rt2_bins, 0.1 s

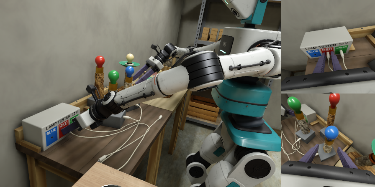R 542 -121 919, 63 31 -71, 44 -90 0, 82. L 719 301 813, 75 -17 -64, -23 -97 0, 25. Base. Camera 368 910 1239, 12 -93 -35, -98 -17 10

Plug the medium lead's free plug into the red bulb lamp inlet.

0 128 128 130 128 128 128 93 126 128 129 128 128 128 206 128 128 128
